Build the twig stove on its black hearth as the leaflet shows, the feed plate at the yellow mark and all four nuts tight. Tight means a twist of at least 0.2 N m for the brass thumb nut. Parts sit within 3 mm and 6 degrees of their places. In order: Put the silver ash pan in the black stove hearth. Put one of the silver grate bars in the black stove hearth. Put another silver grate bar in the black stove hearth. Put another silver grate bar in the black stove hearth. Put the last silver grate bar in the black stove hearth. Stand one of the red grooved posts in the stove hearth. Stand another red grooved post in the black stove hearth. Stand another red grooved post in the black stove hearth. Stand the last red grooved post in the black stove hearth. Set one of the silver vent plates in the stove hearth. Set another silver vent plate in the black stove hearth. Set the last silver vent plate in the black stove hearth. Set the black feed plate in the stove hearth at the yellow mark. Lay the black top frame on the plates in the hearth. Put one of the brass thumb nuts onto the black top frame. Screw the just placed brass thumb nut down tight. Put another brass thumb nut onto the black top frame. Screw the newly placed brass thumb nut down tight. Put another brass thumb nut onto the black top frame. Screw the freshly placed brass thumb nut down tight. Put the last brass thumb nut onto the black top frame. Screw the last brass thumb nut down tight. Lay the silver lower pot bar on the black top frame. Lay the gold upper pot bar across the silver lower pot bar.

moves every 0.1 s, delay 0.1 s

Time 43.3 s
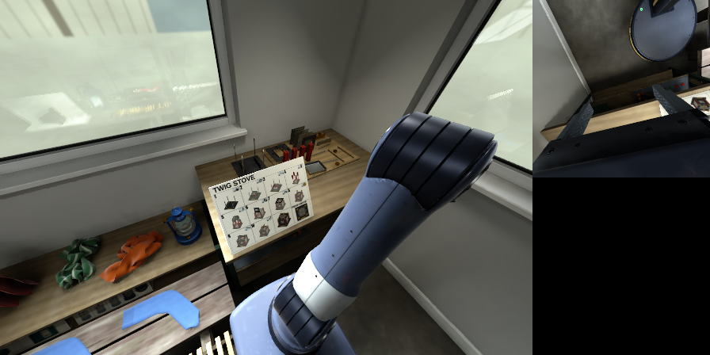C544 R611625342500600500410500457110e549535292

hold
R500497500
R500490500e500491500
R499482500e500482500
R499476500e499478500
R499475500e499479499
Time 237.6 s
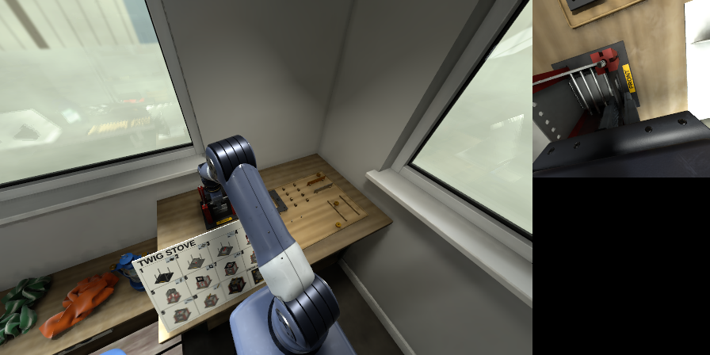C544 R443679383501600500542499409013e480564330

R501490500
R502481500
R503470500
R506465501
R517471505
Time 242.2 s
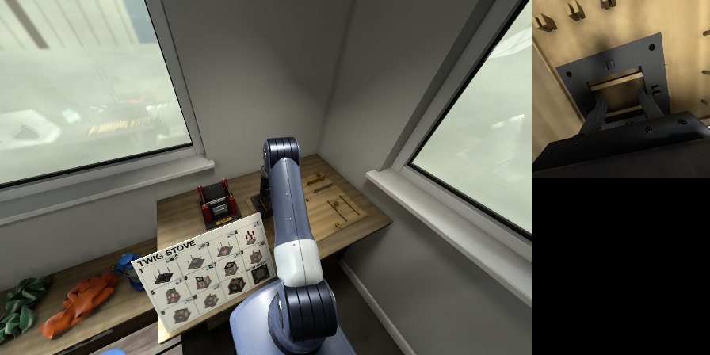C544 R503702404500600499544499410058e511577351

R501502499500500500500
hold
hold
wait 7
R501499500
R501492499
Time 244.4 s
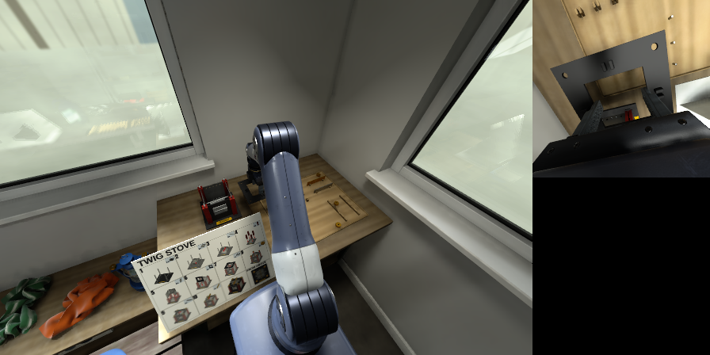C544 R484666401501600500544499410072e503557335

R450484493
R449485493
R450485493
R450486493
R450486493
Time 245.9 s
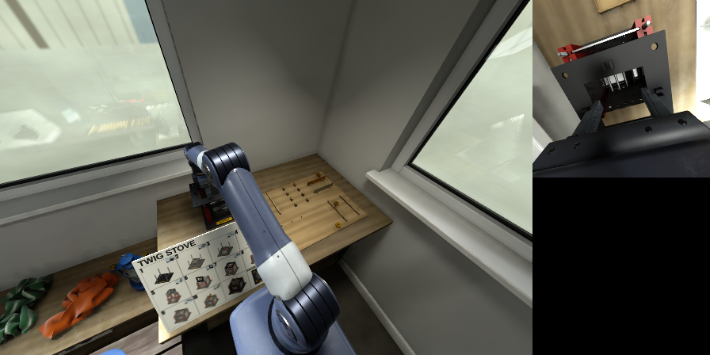C544 R429665395500600499542499409072e476571333

hold
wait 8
R507498502
R512498505
R516498507501500500500
R516500506
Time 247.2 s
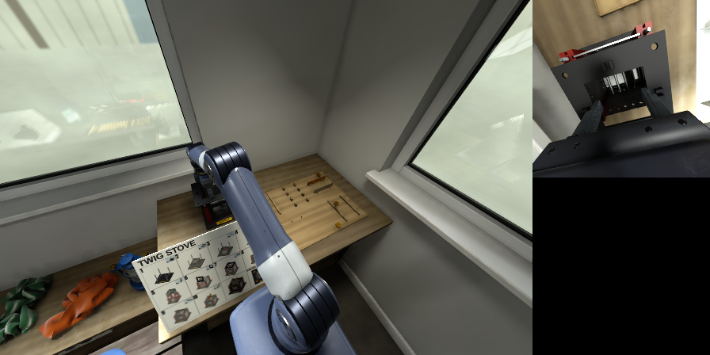C544 R433666396500600500542500409072e478570334

R511502504
R504503501
R501503499
R501503499
hold
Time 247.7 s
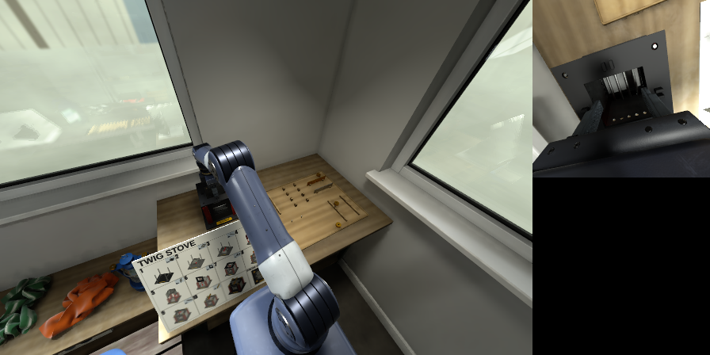C544 R436669398500600500542500409072e479571335

R501498499
hold
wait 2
R501502499
R501507499
R501508499
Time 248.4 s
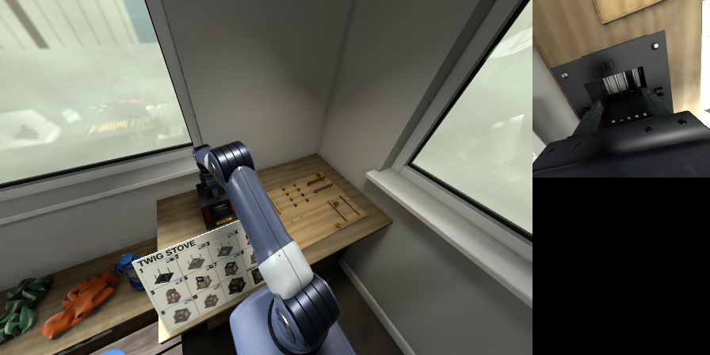C544 R436671398500600500542500409072e479572335

R501504500
R501501500
R501501500500500500500
hold
hold
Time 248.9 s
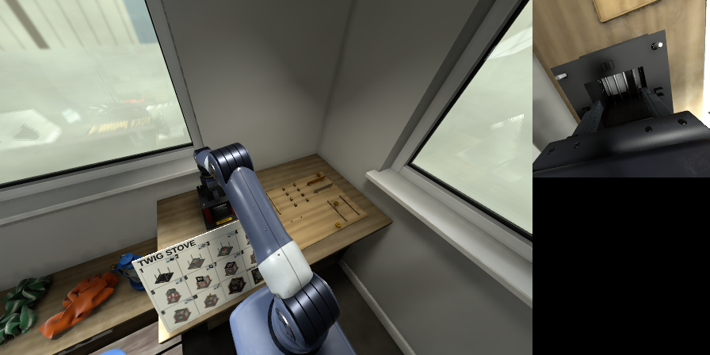C544 R436672398500600500542500409072e478573336

R501501499500500500490
R501501499500500500490
R501501499500500500490
hold
hold
hold
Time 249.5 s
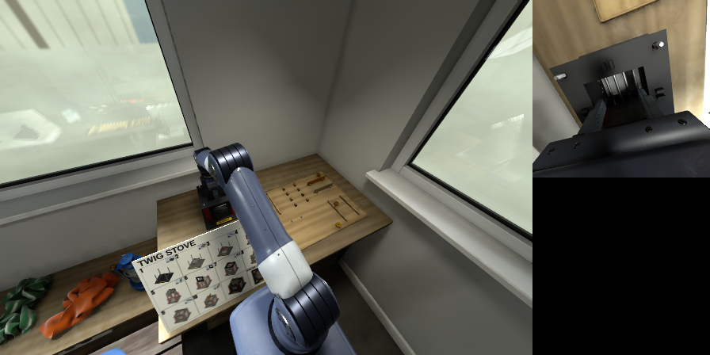C544 R436673398501600500542500409060e478573336

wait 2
R502491499
R503481499
R507469500
R515463500500499500500
R530474500500498500500
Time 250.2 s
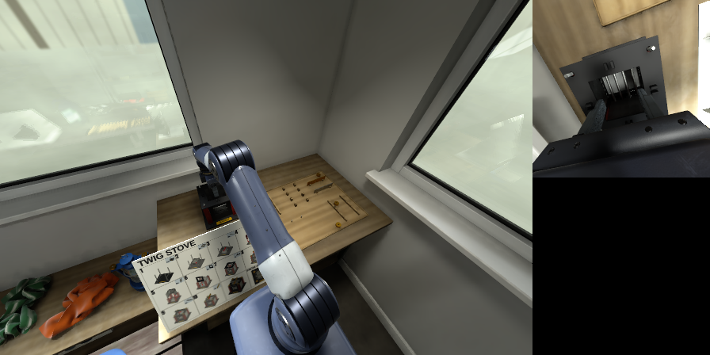C544 R438663398500600500542500409060e482567333

R543490501500498500482
R550503502500498500500
R553509502500498500500
R552512502500498500500
R552512502500497500500
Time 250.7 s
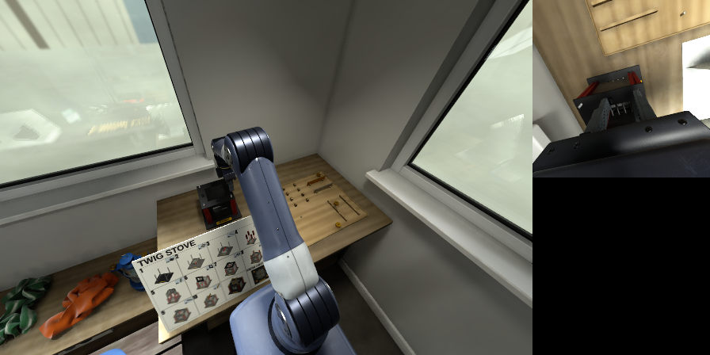C544 R462662399500600500546500411042e495559333

R553512502500497499500
R552511502500498499500
R553511501500498500500
R552512501500497500500
R552512502500497500500
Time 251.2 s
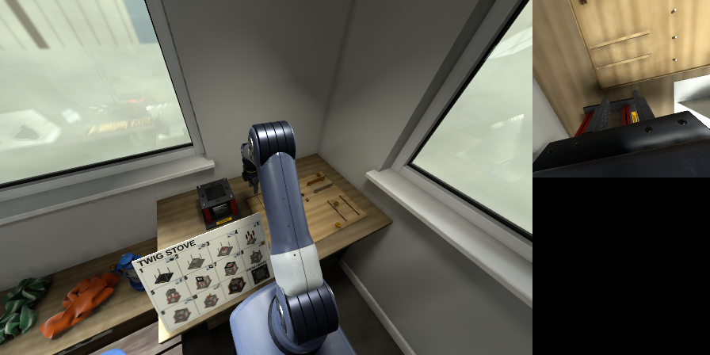C544 R487668400500600500549500413042e505557335

R551511502500498500500
R552512501500498499500
R551512501500497499500
R551511502
R553511502500498500500
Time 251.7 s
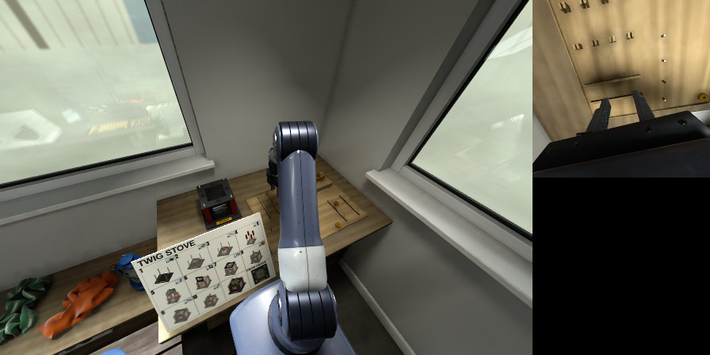C544 R518675401500600500554500416042e522559339

R552512502500497500500
R551512502
R552511502501498499500
R550511501501497499500
R551511501500497500500
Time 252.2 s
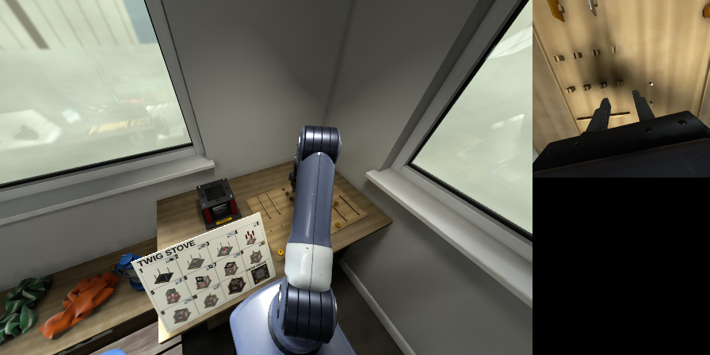C544 R546682403500600500558500419042e537565342

R552512502500497500500
R552512502
R551512502500498499500
R551511501500497499500
R550511501500497500500
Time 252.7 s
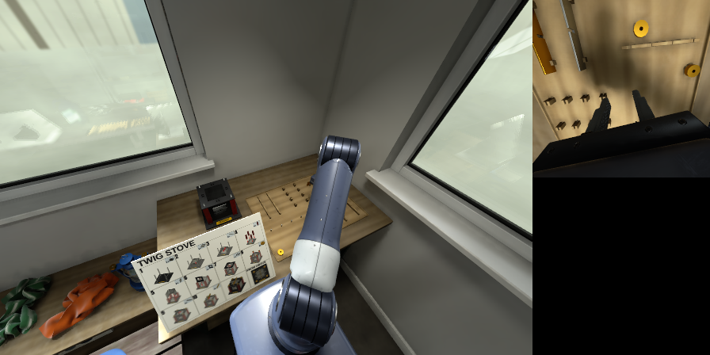C544 R574689404500600499562500422042e553575344

R551511502500498500500
R546510502501498500500
R536507501
R522504500500499499500
R510502500
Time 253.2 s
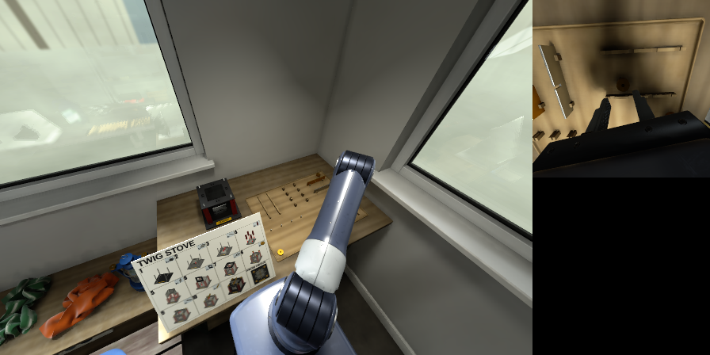C544 R598694405499600500565500424042e564587345

hold
hold
hold
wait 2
R498499500
hold
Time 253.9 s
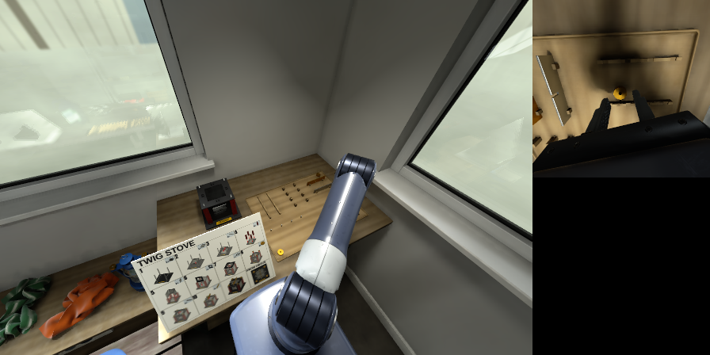C544 R600695405500600500565500424042e565588345

R499499499
hold
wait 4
R499503500
R499509500
R499515500
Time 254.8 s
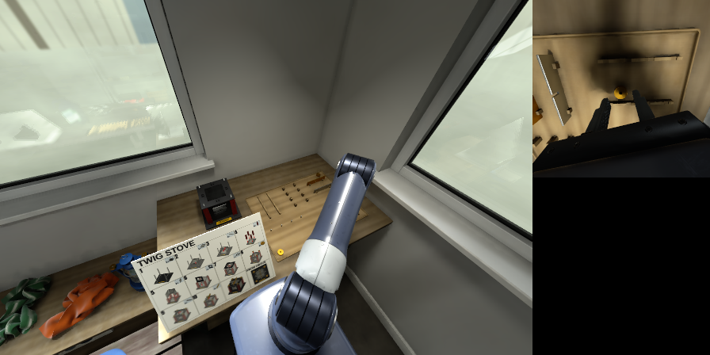C544 R599696405500600500565500424042e565589345

R499517499
R500515499
R500510499
R500505499
hold
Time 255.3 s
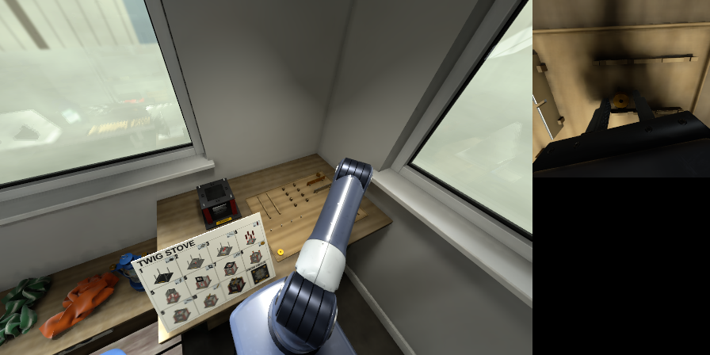C544 R599704405500600499565500424042e565594346

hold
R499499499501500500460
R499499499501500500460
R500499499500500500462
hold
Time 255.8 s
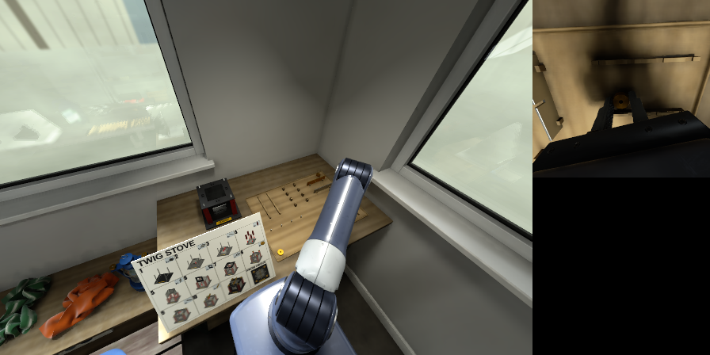C544 R599704405500600500565500424026e565593346

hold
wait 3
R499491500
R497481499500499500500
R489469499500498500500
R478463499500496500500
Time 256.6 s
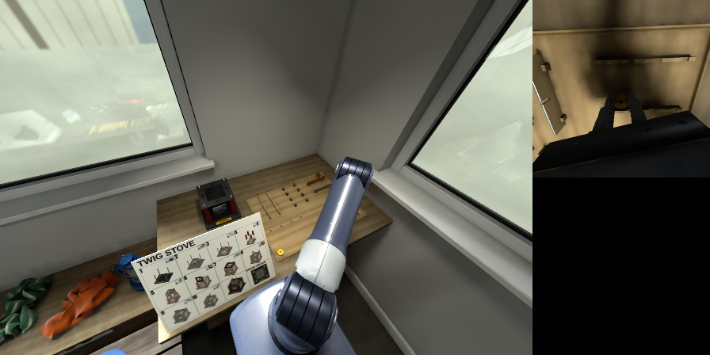C544 R598699405500600500566500425026e564587345

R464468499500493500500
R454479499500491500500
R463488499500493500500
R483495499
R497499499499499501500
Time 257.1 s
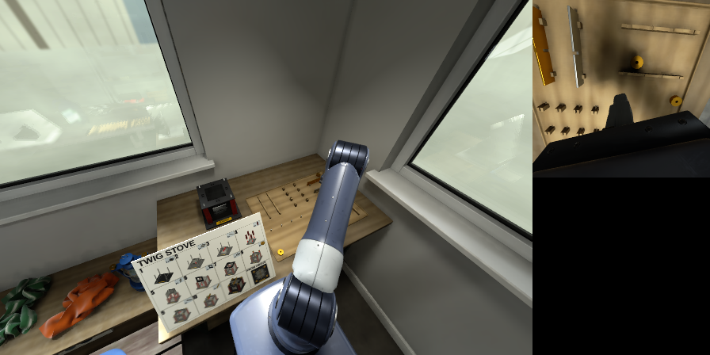C544 R581686405501600500574500433000e554575344

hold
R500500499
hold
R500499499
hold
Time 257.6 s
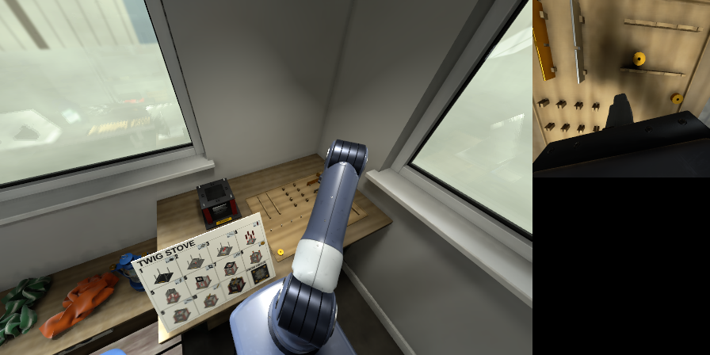C544 R581686405500600500575500433000e554575344

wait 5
R503501499500502500540
R507503499500504500540
R513506499500508500540
R519508500500512500500
R523510500500514500500
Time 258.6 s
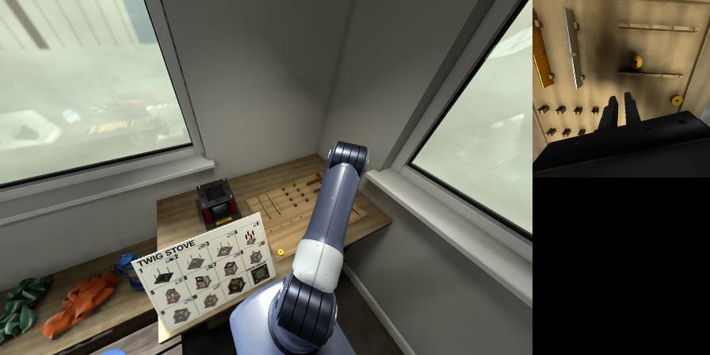C544 R584688405500600499570500429019e556577344

R523511499500515500500
R523510499501515499500
R521509500501513499500
R516507499500510500500
R509504499500506500500
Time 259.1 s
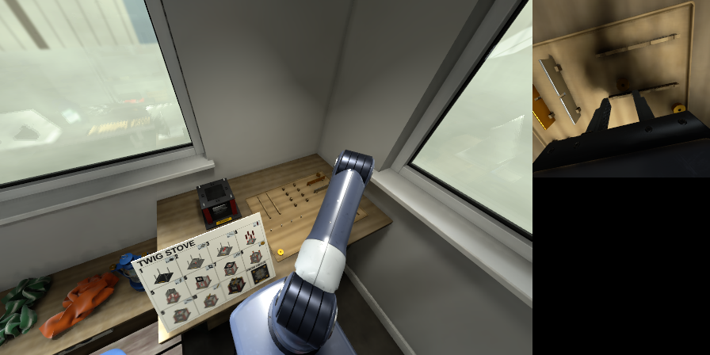C544 R597694406500600500547500412041e564587345

R504501499
hold
hold
hold
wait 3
R499504499
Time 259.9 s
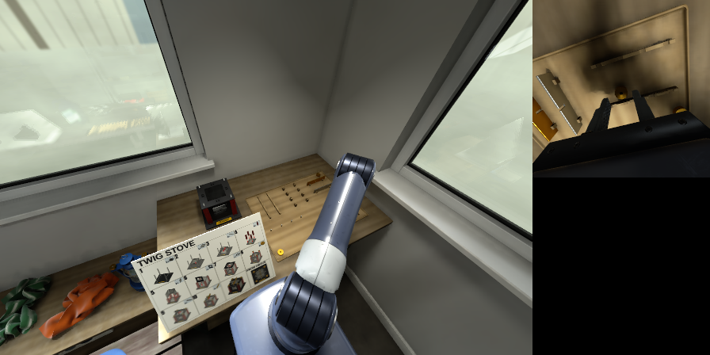C544 R599695406500600500544500410041e564587345

R499509499
R499514499
R499517499
R499515499
R499510500
